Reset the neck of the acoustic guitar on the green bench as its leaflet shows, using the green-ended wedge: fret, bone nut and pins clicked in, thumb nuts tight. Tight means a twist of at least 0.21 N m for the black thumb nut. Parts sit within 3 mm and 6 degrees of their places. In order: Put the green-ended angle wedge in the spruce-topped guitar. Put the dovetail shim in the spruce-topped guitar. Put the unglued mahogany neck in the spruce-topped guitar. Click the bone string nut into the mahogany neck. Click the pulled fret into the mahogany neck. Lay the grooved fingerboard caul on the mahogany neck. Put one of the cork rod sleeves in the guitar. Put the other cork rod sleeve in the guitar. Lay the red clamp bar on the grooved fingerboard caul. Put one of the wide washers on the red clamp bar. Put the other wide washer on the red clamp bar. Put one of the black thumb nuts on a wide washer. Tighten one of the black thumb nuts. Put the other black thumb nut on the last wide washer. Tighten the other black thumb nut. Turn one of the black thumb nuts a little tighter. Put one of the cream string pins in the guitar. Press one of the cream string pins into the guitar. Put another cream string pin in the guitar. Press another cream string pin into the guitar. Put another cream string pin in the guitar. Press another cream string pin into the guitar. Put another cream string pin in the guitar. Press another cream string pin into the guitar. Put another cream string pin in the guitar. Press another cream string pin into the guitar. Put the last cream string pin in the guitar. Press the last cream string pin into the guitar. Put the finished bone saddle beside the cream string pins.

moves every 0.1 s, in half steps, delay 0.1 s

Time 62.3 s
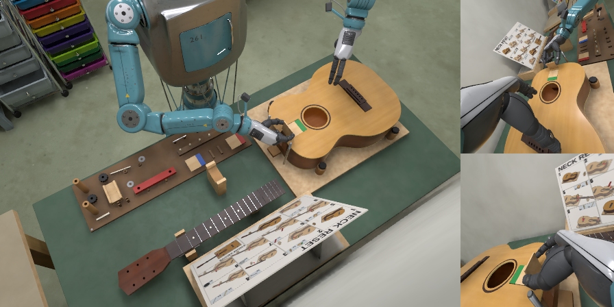C564 R546738389578543546551499414028t516517624i515575625m506545563e423723392 L586715436500600500523500597096t515512623i521394624m504394625e594679529

R500518500
hold
hold
hold
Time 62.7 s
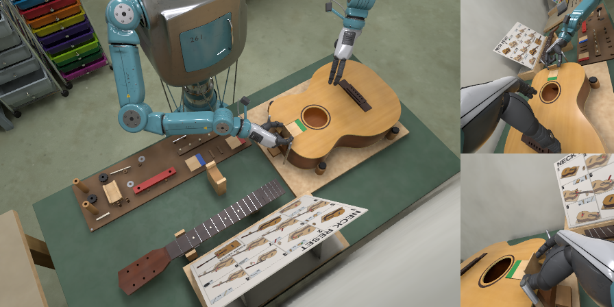C564 R546742390578543546551499414028t516517624i515575625m506545563e423725394 L586715436500600500523500597096t515512623i521394624m504394625e594679529

Rt500505499i500495499
Rt500501500i500499500
Rt500499500i500501500
Rt500498500i500502500
Rt500498500i500502500
Rt500497500i500503500
Rt500497500i500503500m500500501
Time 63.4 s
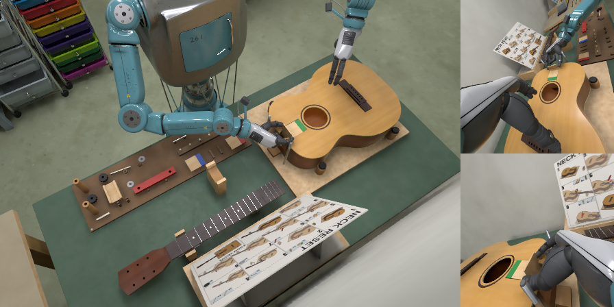C564 R546741390578543546551499414032t516515624i515578625m506545563e423725394 L586715436500600500523500597096t515512623i521394624m504394625e594679529

Rm500499505
Rt499499500m500500506
Rm500500506
Rm500500506
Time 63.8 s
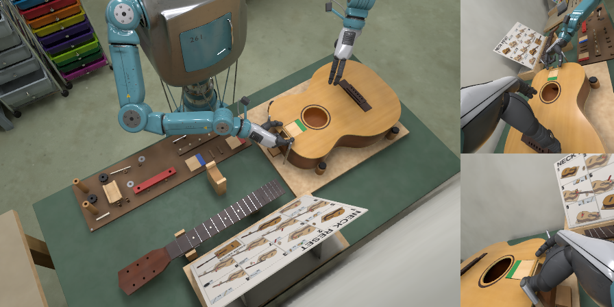C564 R546741390578543546551499414035t516512624i515581625m506544569e423725394 L586715436500600500523500597096t515512623i521394624m504394625e594679529

Rm500499505
R498490500m500499504
R496474498
R489454491
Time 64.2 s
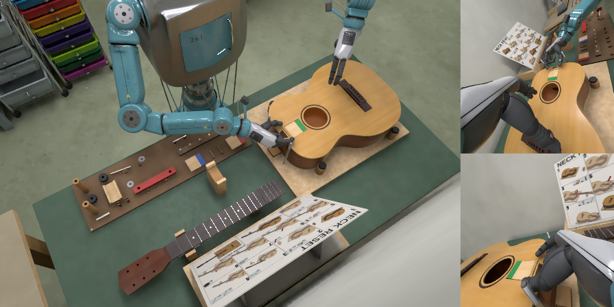C564 R545739389578543545551499414034t515512624i515581625m506543574e423724393 L586715436500600500523500597096t515512623i521394624m504394625e594679529

R477436486e478464470
R471432482e472458468
R475442484e478464474
R485462491e485476485
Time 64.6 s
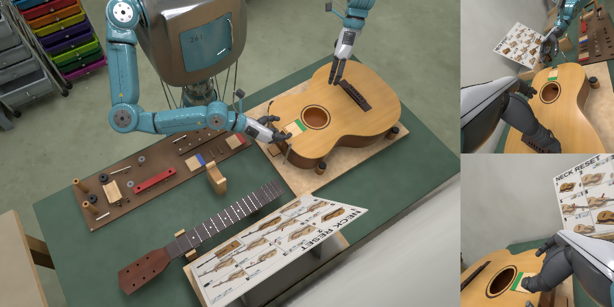C564 R541727386578543545550499414034t515512624i515581625m506543574e419718388 L586715436500600500523500597096t515512623i521394624m504394625e594679529

R492484495
hold
R500500500
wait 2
R487504481495500508500
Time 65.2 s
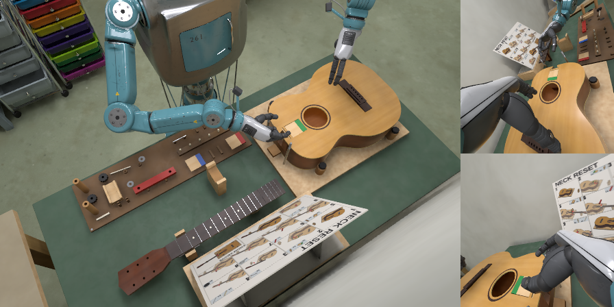C564 R539724386578543546551499414034t515512624i515581625m506543574e417715386 L586715436500600500523500597096t515512623i521394624m504394625e594679529

R471506460491500515500
R454510437486500523500
R444514422482500529500
R438516413480500533500
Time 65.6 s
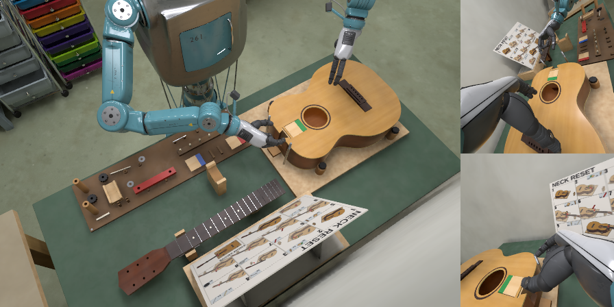C564 R532726376572556542551499414034t515512624i515581625m506543574e411705381 L586715436500600500523500597096t515512623i521394624m504394625e594679529

R438514411480498533500
R438516411479498535500e481442483
R438516411479500535500e487450487
R440516411480500533500
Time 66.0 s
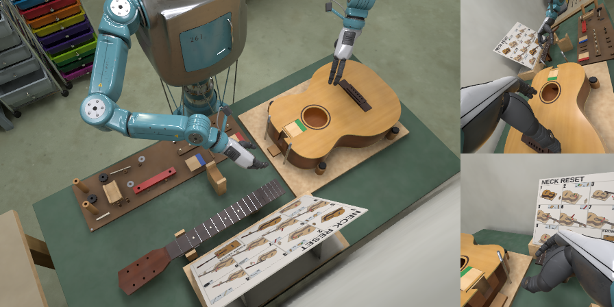C564 R518730357555577532552499414034t515512624i515581625m506543574e407693378 L586715436500600500523500597096t515512623i521394624m504394625e594679529

R440516411480500533500
R440518413479500535500
R440516413479500535500
R440518413480500533500
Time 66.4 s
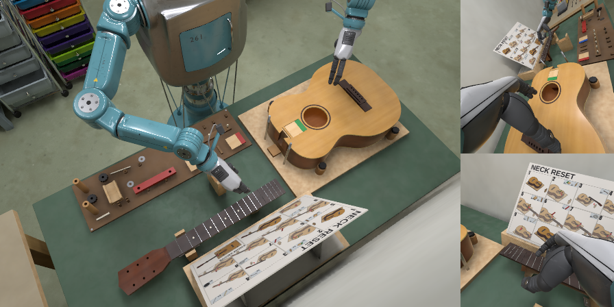C564 R504735337535592520552499415034t515512624i515581625m506543574e407688377 L586715436500600500523500597096t515512623i521394624m504394625e594679529

R440518413480500533500e516480495
R442518416480500533500e523482494
R446516420482500531500e524488496
R456516437484500525500
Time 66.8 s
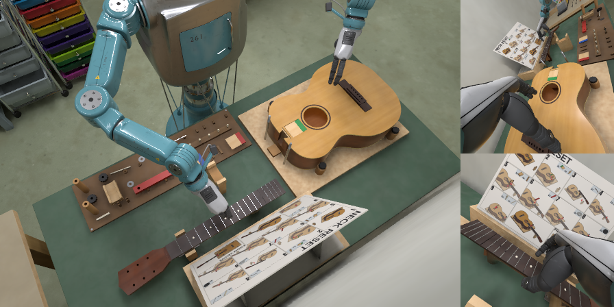C564 R492738321515599508552499415034t515512624i515581625m506543574e410686376 L586715436500600500523500597096t515512623i521394624m504394625e594679529

R469508454487500517500
R484506477493500510500
R495502492498500504500
hold
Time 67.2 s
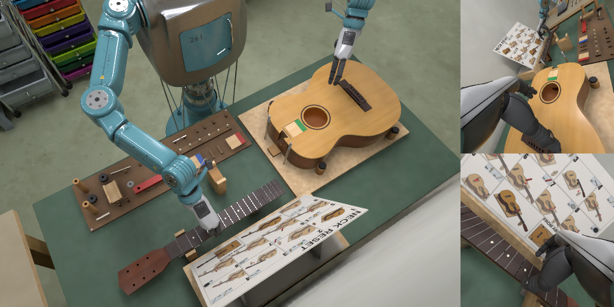C564 R484741310501600500553500415034t515512624i515581625m506543574e413685375 L586715436500600500523500597096t515512623i521394624m504394625e594679529

hold
hold
Rt500498501i501504501m500500505
Rt500490501i503512501m499501520
Rt500482500i505517500m499529544
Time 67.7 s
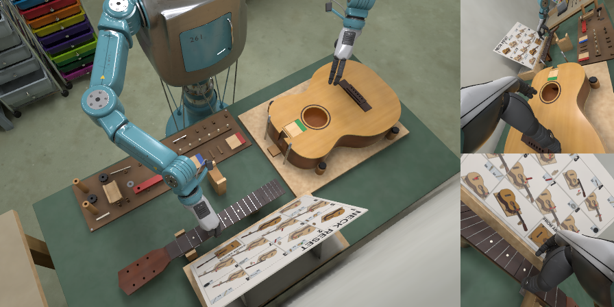C564 R484741310501600500553500415039t515510625i516585626m506542580e413685375 L586715436500600500523500597096t515512623i521394624m504394625e594679529

Rt500480498i506520498m500555545
Rt500484498i506514498m501554530
Rm501540509
Rm501519500
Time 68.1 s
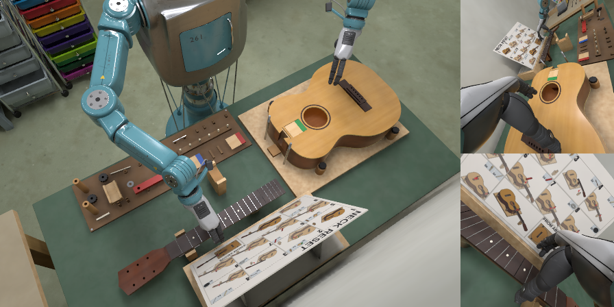C564 R484741310501600500553500415096t515489623i523605624m506597626e413685376 L586715436500600500523500597096t515512623i521394624m504394625e594679529

hold
hold
Rt500507501i500497501m500497500
Rt500513501i500492501m500491500
Rt500516501i500488501m500488500
